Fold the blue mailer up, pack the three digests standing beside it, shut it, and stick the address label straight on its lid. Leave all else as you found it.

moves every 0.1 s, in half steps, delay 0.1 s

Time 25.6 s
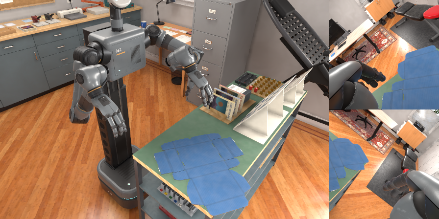C536 R450656436500600500575500434096t517487622i529606623m506607625r482607621e395681484 L543654484500600500425500566096t517513622i529394623m506393625r482393621e549641582

R500508500e500508500 L500508500e500508500
R500520500e500520500 L500520500e500520500
R500532500e500534500 L500534500e500534500
R500544500e499542504 L500544500e499542502
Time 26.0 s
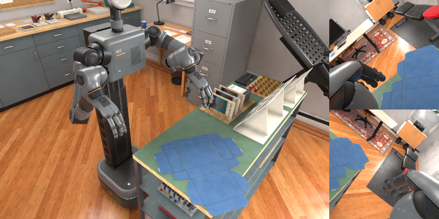C536 R450659436500600500575500434096t517487622i529606623m506607625r482607621e395685485 L543657484500600500425500566096t517513622i529394623m506393625r482393621e549645582

R500554500e495546509 L500552500e499546502
R500550500e496544507 L500550500e499546502
R500542500e497542501 L499544502e499542502
R500540500e500540500 L499540502e500540500
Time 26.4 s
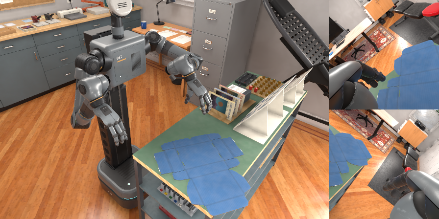C536 R450668436500600500575500434096t517487622i529606623m506607625r482607621e394693486 L543667484500600500425500566096t517513622i529394623m506393625r482393621e549653582

R500536500e501540498 L500536500e501538498
R500538500e501540498 L502538501e500540500
R500538500e501540498 L502540501e500540500
R500542500e499542502 L500542500e500542500
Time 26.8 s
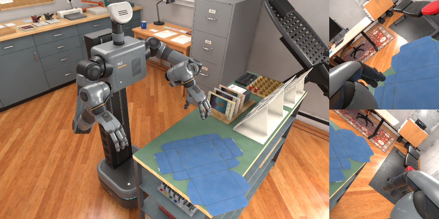C536 R450677436500600500575500434096t517487622i529606623m506607625r482607621e394701486 L543676484500600500425500566096t517513622i529394623m506393625r482393621e549661582

R500540500e500540500 L500540500e500540500
R499538502e501540498 L499538502e500540500
R499540502e501540498 L498538499e501540498
R500540500e501542498 L498540499e501540498
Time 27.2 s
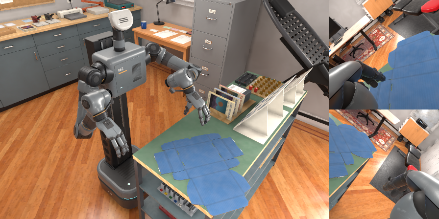C536 R450687437500600500575500434096t517487622i529606623m506607625r482607621e394713486 L543686484500600500425500566096t517513622i529394623m506393625r482393621e549672582

R500534500e505540491 L500534500e501538498
R500520500e508528490 L500520500e501528496
hold
hold
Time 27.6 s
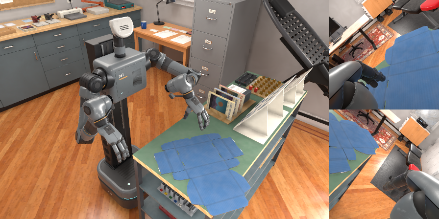C536 R450693436500600500575500434096t517487622i529606623m506607625r482607621e395719484 L543692484500600500425500566096t517513622i529394623m506393625r482393621e549678582

hold
hold
hold
R539504498498498506500t500503501i500497501m500497500r500497500e478480471 L539506490504502499500
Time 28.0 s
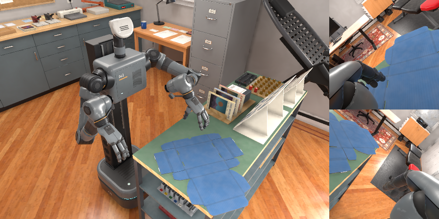C536 R450693437500600500575500434096t517487622i529606623m506607625r482607621e395718484 L543691484500600500425500566096t517513622i529394623m506393625r482393621e549678582

R577508496496496511500t500508502i499492501m500491500r501491500e462454439 L578510480509506497500
R595512494496494513500t500511502i499489501m500488500r501488500e467436423 L597512474512506496500
R599512495496494511500t500511501i499488500m500488500r501489500e486430422 L599516476514506496500
R594514498496494511500i500496500m500499500r500495500e518444434 L594516479512506496500
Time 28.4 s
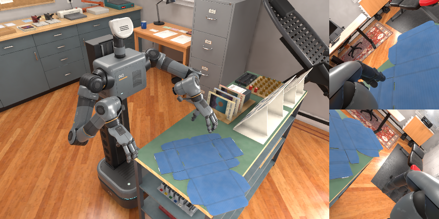C536 R466695436491600498577505437084t517496624i528596625m506597625r483597621e390706469 L559693480502600507427497569096t517513622i529394623m506393625r482393621e550673579

R587520498496496511500t500510501i500496501m500498500r500495500 L590520478510508495500
R583530497497496509500t500499500i500498500m500498500r500498500 L586530476509506497500
R579540497497496509500t500503500i500496500m500495500r500496500 L581544479509506497500
R575550498497494508500t500500499m500495500 L574554481509506497500
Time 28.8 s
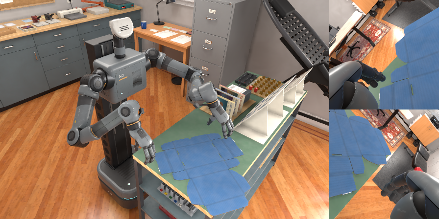C536 R482699435483598495578510439073t517504625i528591625m506594625r483592621e398701462 L576698476504599515430492571096t517513622i529394623m506393625r482393621e549671575

R573558497496494507500t500501499 L572562482508504494500
R570562498496496507500t500503500i500497500 L570566481508504494500
R564556498497496508500t500517500i499489500m500494500 L565560484508506496500
R540536499498498506500t500501500i500500499m500499500 L541538491
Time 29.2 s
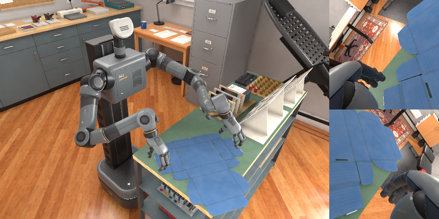C536 R497711434476597492579515441069t517504624i527589625m506590625r484589621e408700461 L592710472507597522433488573096t517513622i529394623m506393625r482393621e545670566

R515512501i500503500 L514514496
hold
Rt500495500
Rm500501500
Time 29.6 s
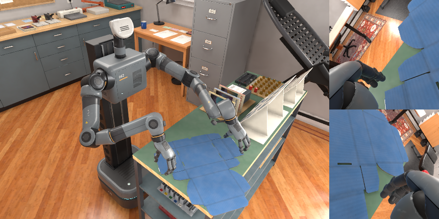C536 R502715434474596491580516442065t517506624i527588625m506588625r484589621e413700461 L597715471508597524434487574096t517513622i529394623m506393625r482393621e543670562

hold
R503502499 L503502499
L502502501
R502500501
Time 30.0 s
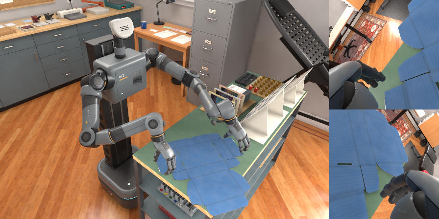C536 R502716434474596491580516442068t517504624i527589625m506589625r484589621e413700461 L597715471508597524434488574096t517513622i529394623m506393625r482393621e543670562

hold
hold
hold
R495522503 L494522498
R492544506 L491542497
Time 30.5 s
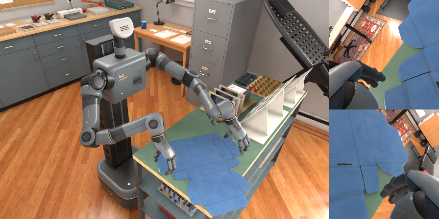C536 R503716434474596491580516442069t517504624i527589625m506589625r484589621e412700461 L597716471509597524434488574096t517513622i529394623m506393625r482393621e543671562

R492544504 L492542497
R497532503 L498530499501500498500
R499526504 L499524502
R501522503 L497520501
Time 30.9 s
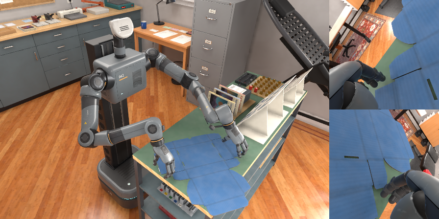C536 R501725435474596491580516442069t517504624i527589625m506589625r484589621e409703463 L596724471509597524434488574096t517513622i529394623m506393625r482393621e541674561

R500512500
R497512501500498500500
L501506498
Ri500501500
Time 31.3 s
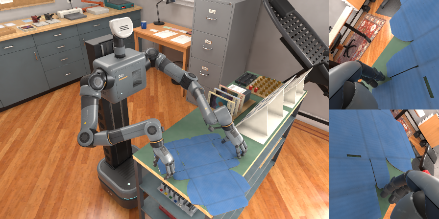C536 R502726435476596490580514442068t517504624i527588625m506589625r484589621e409703464 L596726471510597523434489574096t517513622i529393623m506393625r482393621e541675561

L497506501
R491510501 L479506512e513504523
R479508499i500502500 L457506521
R461508489 L439504530i500502501
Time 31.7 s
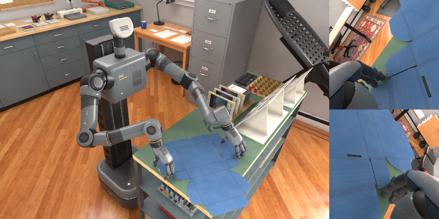C536 R501726435477597489580513442069t517504624i527589625m506589625r484589621e408703464 L594726472510597523434489574096t517513622i529392623m506392624r482393621e543675564

R447508476 L423504533
R441510468i500497500 L420504532i500503501
R441512468i500496500 L418504531m500501500
R445512469 L418504531e507514536
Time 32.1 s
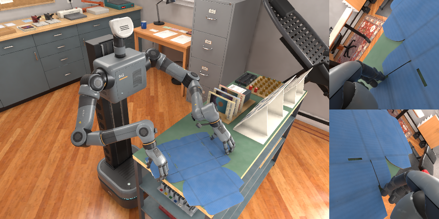C536 R492726432477597489581513442070t517504624i528592624m506589625r484589621e399703464 L579726479510597523433490574096t517513622i529393623m506393624r482393621e546680576

R451500471 L415504533i500503501
R449498475 L412504536
R451498477 L410504535i500504501
R453498478 L411504533
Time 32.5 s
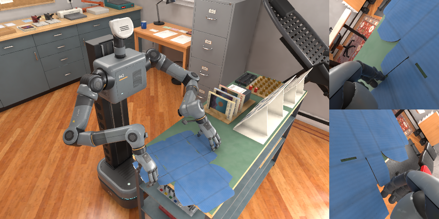C536 R479727425475596490580515442068t517504624i527588624m506589625r484589621e387702466 L559726486510597522433490574096t517513622i529393623m506393624r482393621e546686584

R455500478 L411504533i500504501
R455500478 L407504532i500504502
R456500481 L408504530e491516501
R463500485 L424504525
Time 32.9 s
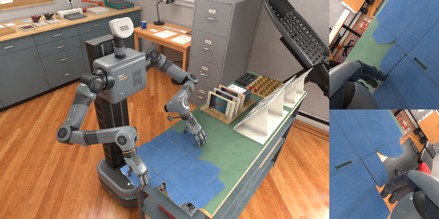C536 R469727420475596491580515442068t517504624i527588624m506589625r484589621e379700468 L540726493510597522433490574096t517513622i529394623m506393624r482393621e544690587

R474496489 L446500518
R489476488 L472480507
R503456486504504499500 L491462497500500500500
R513460481517512493500i500501500 L475464479491500497500i500499499
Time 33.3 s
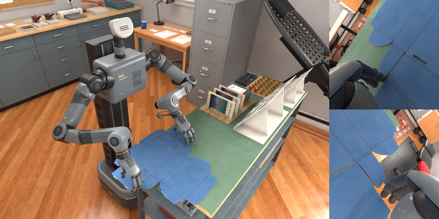C536 R465725418475596491580515442068t517504624i527588624m506589625r484589621e377699468 L530724496510597523434489574096t517513622i529397624m506393624r482393621e544691586

R518476477530520485500 L449478464483502494500i500497499
R522488472541524480500 L429488453478502490500
R524492468545526479500 L422492448474502489500e478508452
R525494468545528479500 L422496448472502490500e476506452
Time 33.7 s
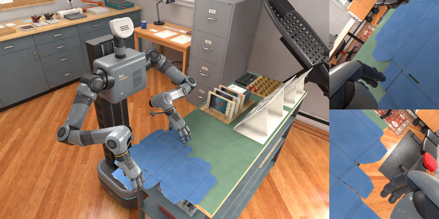C536 R469719414484598513574521436069t517504624i527589625m506589625r484589621e385699464 L521719488514598512434500575096t517513622i529394624m506393624r482393621e541692579

R527494471543528479500 L424496451472502490500
R526494473543528479500 L422494450473502491500
R522494474543528479500 L422494450474502489500
R522496472543528479500 L422496448472502489500
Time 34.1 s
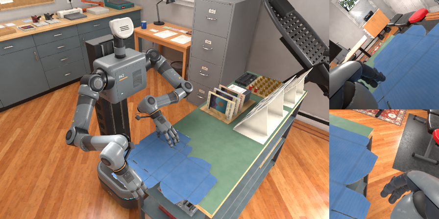C536 R475717408505588547564533431069t517504624i527589625m506589625r484589621e396699461 L504718476522597492436521574096t517513622i529394624m506393624r482393621e534694567

R524498472543528479500 L422498448472502490500e458500448
R525498475543528479500 L422496450472504490500e455496447
R523498474543530479500 L429496455473504491500e453496452
R523498474542528481500 L456498473485502495500
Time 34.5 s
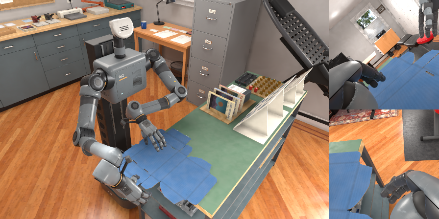C536 R482716402533562571555549432069t517504624i527589625m506589625r484589621e407698459 L485716463530590469440543568096t517513622i529394624m506393624r482393621e522694553

R525500477545528479500 L484500490
R526500479545528479500
R525500481540526482500
R517498487523516489500 L501500503500500500500
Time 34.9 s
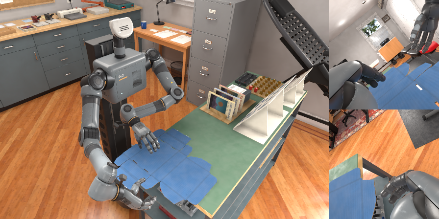C536 R487715398554533578550562439069t517504624i527589625m506589625r484589621e413696458 L482716460531588465441547566096t517513622i529394624m506393624r482393621e521694552

R504500495508506496500
R498498499
hold
hold
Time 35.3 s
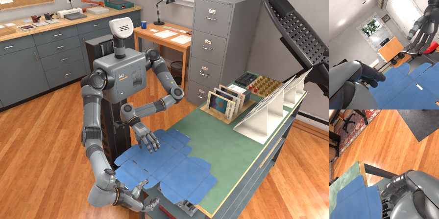C536 R490714396561522576549566443069t517504624i527589625m506589625r484589621e415696458 L482716460532588465441547566096t517513622i529394624m506393624r482393621e521694552

hold
L500498500
R497498501
hold
L500498500
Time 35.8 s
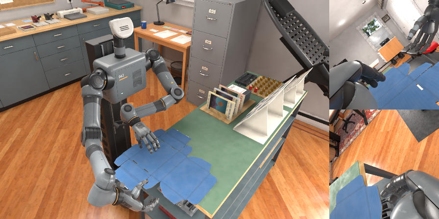C536 R489714396561522576549565442069t517504624i527589625m506589625r484589621e414696458 L482716460531588465441547566096t517513622i529394624m506393624r482393621e521694552

hold
hold
B496500501
B483500501
B468500500
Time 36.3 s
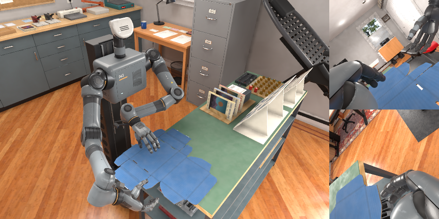C536 R489714397560522577549566443069t517504624i527589625m506589625r484589621e414696458 L481716461531589466441547566096t517513622i529394624m506393624r482393621e520694552

B459500500
B459500500
B469500500
B485500500
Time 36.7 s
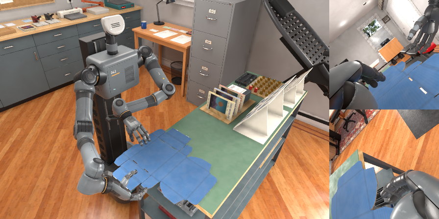C536 R474712410561522576549565442069t517504624i527589625m506589625r484589621e400696471 L466715474532588465441548566096t517513622i529394624m506393624r482393621e506694565

hold
hold
hold
hold
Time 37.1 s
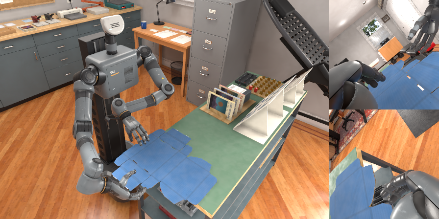C536 R475714409560522577549566443069t517504624i527589625m506589625r484589621e400696471 L468716473531588466441547566096t517513622i529394624m506393624r482393621e506694565

hold
hold
hold
R503542499 L501528503
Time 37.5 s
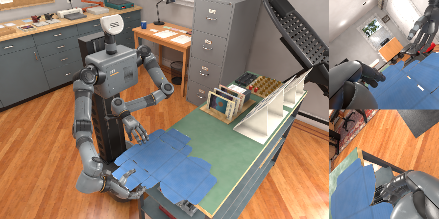C536 R475714409561522576549565442069t517504624i527589625m506589625r484589621e400696471 L467716474532588465441547566096t517513622i529394624m506393624r482393621e506694565

R506580500 L503556505500498500500
R521586505 L506568500
R539568511 L510564495e497512509
R561538520 L510554495e498508506
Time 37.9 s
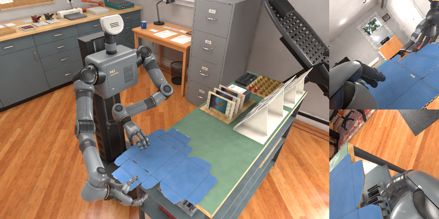C536 R479730410560522577549565443069t517504624i527589625m506589625r484589621e405696472 L468729474532588466440547565096t517513622i529394624m506393624r482393621e505697568

R581512528499500502500 L508542496e498506506
R590500533 L503536497e496508505
R586496533 L503530499e495506503
R562486529 L503524499m500501501
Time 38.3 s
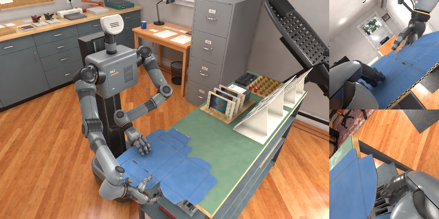C536 R495731416560522577549566443069t517504624i527589625m506589625r484589621e412695473 L469735473532588465441548565096t517513622i529392623m506391623r482393621e504698568

R539476522501502498500
R523464514502504494500 Lm500504502
R514450509503506492500i500499500 Li500505502m500506502
R506442508501506490500 Lm500507502r500502501
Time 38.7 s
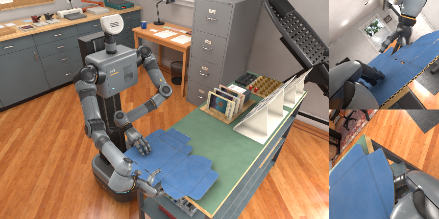C536 R503725421562520576549565442069t517504624i527590624m506589625r484589621e414698476 L470736473534587464441550564096t517513622i529390622m506388623r482392621e504699568

R501442509500504487500 Li499507503m500508503
R496444513500500487500 Lm500510503r500503501
R490446518502500488500i500498501 Li499508503m500511503
R483452524502498488500 Li499509503m500513503r500504501
